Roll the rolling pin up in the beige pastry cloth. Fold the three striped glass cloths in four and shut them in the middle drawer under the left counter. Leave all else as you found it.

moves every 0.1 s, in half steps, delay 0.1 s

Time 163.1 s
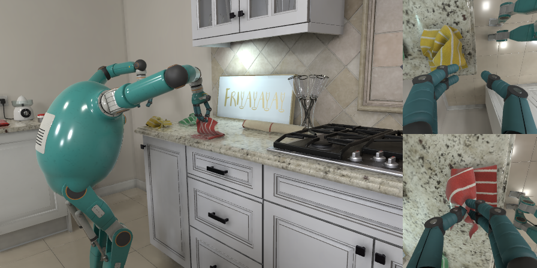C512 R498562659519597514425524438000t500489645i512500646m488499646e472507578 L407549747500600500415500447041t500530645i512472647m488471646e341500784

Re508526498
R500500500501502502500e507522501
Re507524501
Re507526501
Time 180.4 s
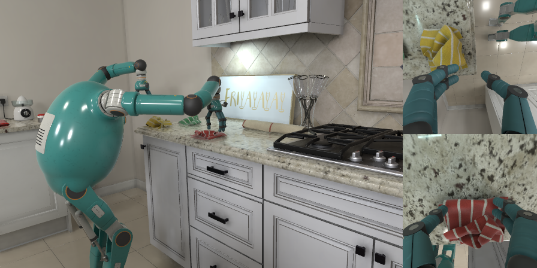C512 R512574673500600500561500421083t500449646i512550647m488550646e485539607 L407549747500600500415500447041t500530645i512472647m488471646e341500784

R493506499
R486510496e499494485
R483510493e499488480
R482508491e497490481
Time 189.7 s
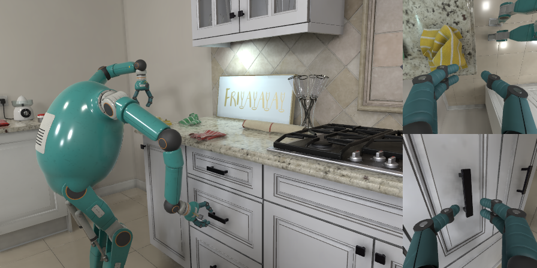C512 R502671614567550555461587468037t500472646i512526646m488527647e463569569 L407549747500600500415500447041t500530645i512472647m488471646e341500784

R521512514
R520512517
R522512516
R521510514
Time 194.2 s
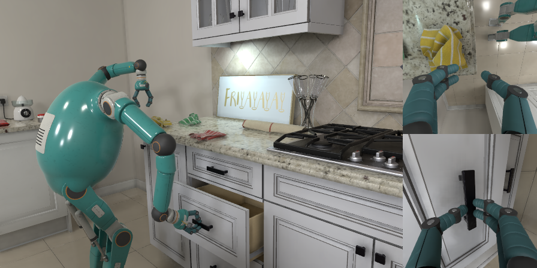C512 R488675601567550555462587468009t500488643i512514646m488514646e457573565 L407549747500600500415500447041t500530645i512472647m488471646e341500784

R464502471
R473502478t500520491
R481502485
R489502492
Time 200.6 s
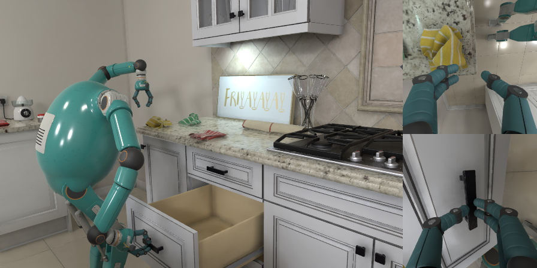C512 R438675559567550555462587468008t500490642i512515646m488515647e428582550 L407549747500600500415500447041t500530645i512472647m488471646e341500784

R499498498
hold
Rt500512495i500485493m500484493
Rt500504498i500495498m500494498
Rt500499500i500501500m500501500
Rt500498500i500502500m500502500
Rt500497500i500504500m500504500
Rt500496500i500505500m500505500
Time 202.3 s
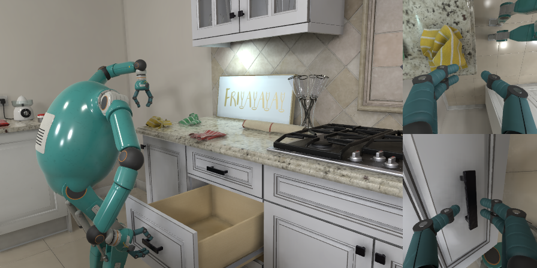C512 R437675559567550555462587469037t500473645i512527647m488527647e427582550 L407549747500600500415500447041t500530645i512472647m488471646e341500784

Rt500499501e514516522
Re515516524
Rt500499500e515518524
Re513518525
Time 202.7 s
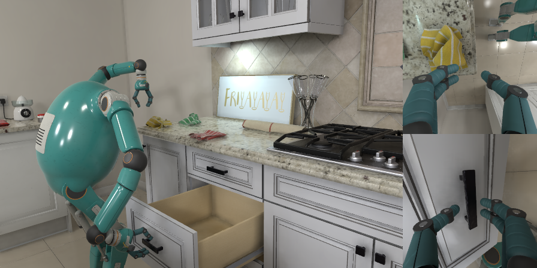C512 R437675559567550555462587468038t500472646i512527647m488527647e430586554 L407549747500600500415500447041t500530645i512472647m488471646e341500784

R498500501501500502500e510518524
R495498496e503512514
R488496490
R480492483
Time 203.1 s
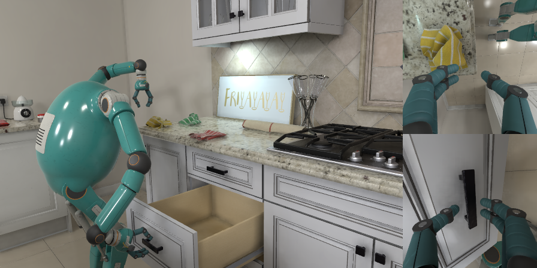C512 R437675559567550555461587469038t500472645i512527647m488527647e432589558 L407549747500600500415500447041t500530645i512472647m488471646e341500784

R472488476
R468480474
R469474476
R479466482
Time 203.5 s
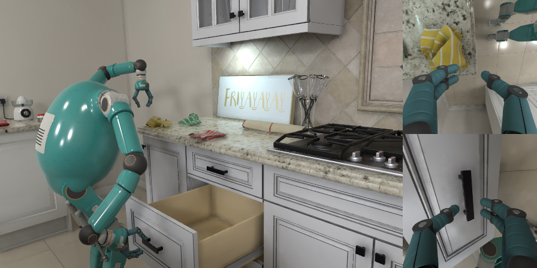C512 R431672554567550555461587469038t500472645i512527647m488527647e429589556 L407549747500600500415500447041t500530645i512472647m488471646e341500784

R490458489498500501500
R498440496
R504422500497500504500e553454493
R508410503
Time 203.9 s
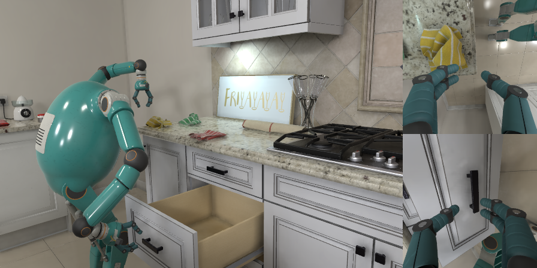C512 R428662551567551555461586468038t500472645i512527647m488527647e432583553 L407549747500600500415500447041t500530645i512472647m488471646e341500784

R509404504497500504500
R513406507497498506500
R520412512495498507500
R535420524492498511500
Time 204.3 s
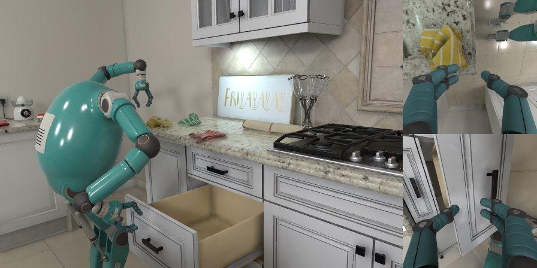C512 R430642552565556552457583465038t500472645i512527647m488527647e445568551 L407549747500600500415500447041t500530645i512472647m488471646e341500784

R554422537491496514500e557358506
R564430548490496512500e535328502
R565444550490496512500
R567456550488496515500
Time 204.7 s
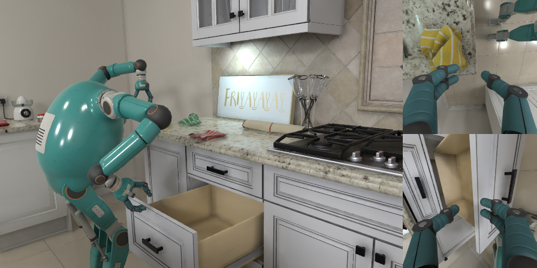C512 R439625559559565547450576459038t500472645i512527647m488527647e456538552 L407549747500600500415500447041t500530645i512472647m488471646e341500784

R568470552486496516500
R570480560483498518500
R570486567482500521500
R562488567483500520500
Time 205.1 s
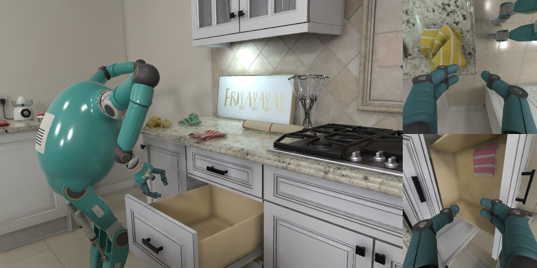C512 R453618571551576540441565452038t500472645i512527647m488527647e444502552 L407549747500600500415500447041t500530645i512472647m488471646e341500784

R551492561484500517500
R543494556488500515500
R537496553490500515500
R534496552490500512500
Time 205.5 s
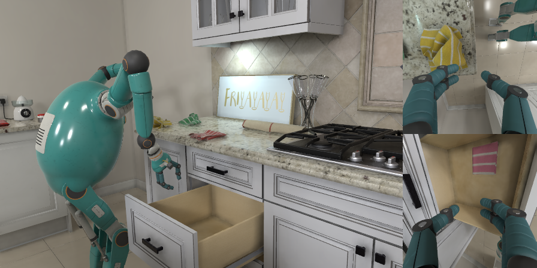C512 R465616585540586531432551447038t500472645i512527647m488527647e438493554 L407549747500600500415500447041t500530645i512472647m488471646e341500784

R532496551490502512500
R531498547490502512500
R530496548490502512500
R529494546490502512500e537488548
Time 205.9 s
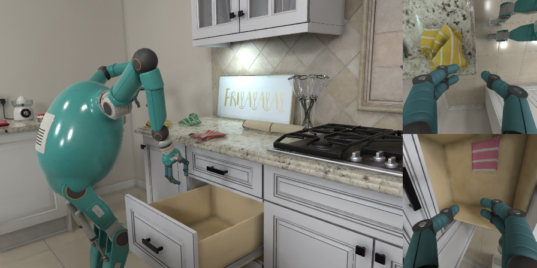C512 R472615596531592524428540443038t500472645i512527647m488527647e446491561 L407549747500600500415500447041t500530645i512472647m488471646e341500784

R528492544490502512500e533486555
R526490545490502512500e536480572
R524484546488502515500e536466607
R518480547489502517500e526460626
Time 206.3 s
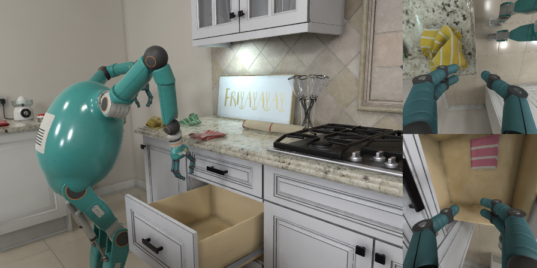C512 R478614605523596517424528441038t500472645i512527647m488527647e454488574 L407549747500600500415500447041t500530645i512472647m488471646e341500784

R510482536494500510500e507472582
R503482519497500504500e493482526
R503480510e486486499
R505480509e485488492
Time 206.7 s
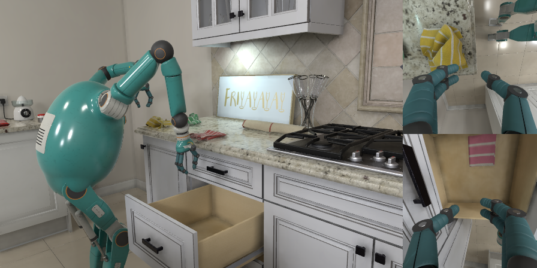C512 R480610613515598511422519440038t500472645i512527647m488527647e457481592 L407549748500600500415500447041t500530645i512472647m488471646e341500784

R502482508499500503500e486490491
R503478510
R500480509496500502500e487494480
R499474512497500504500e481494469
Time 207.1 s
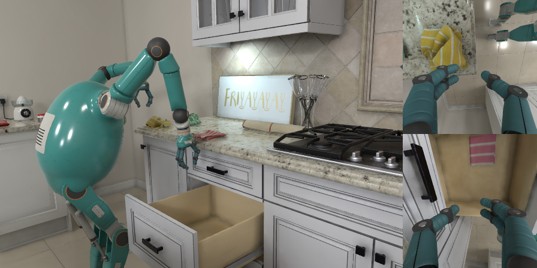C512 R481605615514598511422518440038t500472645i512527647m488527647e453479589 L407549748500600500415500447041t500530645i512472647m488471646e341500784

R503450519497500504500e467492450
R503432523496500505500e459490445
R503420528494500506500e463498443
R509414534494500506500e473514440
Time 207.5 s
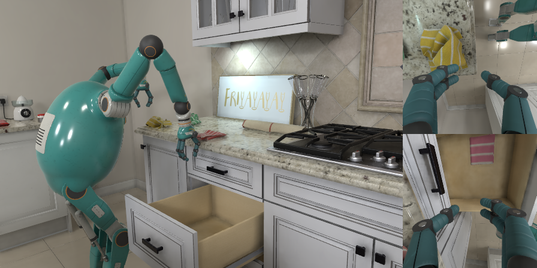C512 R481595619511599508421514440038t500472645i512527647m488527647e447477580 L407549747500600500415500447041t500530645i512472647m488471646e341500784

R514416540495500507500e498534445
R522422550495500507500e525552457
R531430554494500506500e543548487
R536440556496502505500e546528519
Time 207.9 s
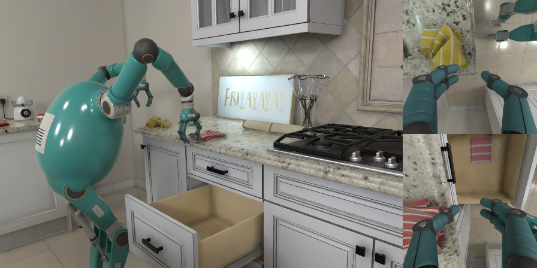C512 R483576628506600505421508439038t500472645i512527647m488527647e446483569 L407549747500600500415500447041t500530645i512472647m488471646e341500784

R539448556496502505500e535496549
R543458561496502505500e532482574
R547470568496502505500e534490582
R548482570e535502574
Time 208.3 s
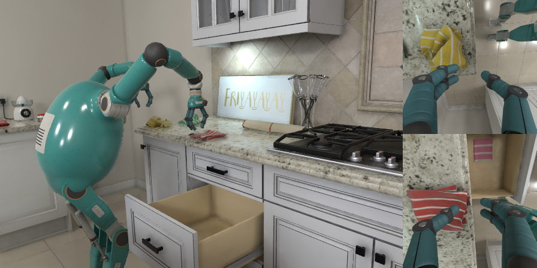C512 R491565641502600501420502440038t500472645i512527647m488527647e454485578 L407549747500600500415500447041t500530645i512472647m488471646e341500784

R545498564501500502500e535512565
R543502556e531516558
R541504551e527520551
R537506544e523522544
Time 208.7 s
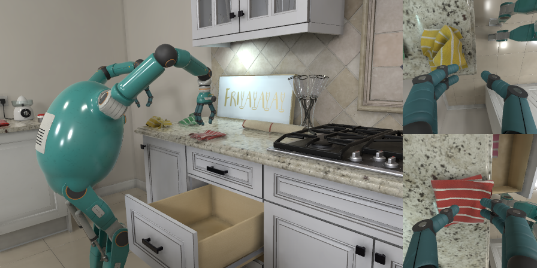C512 R499563654500600500421500439038t500472645i512527647m488527647e461486594 L407549747500600500415500447041t500530645i512472647m488471646e341500784

R534506539e521522539
R528508531e518520534
R523506526e515518528
R517506520e514520518
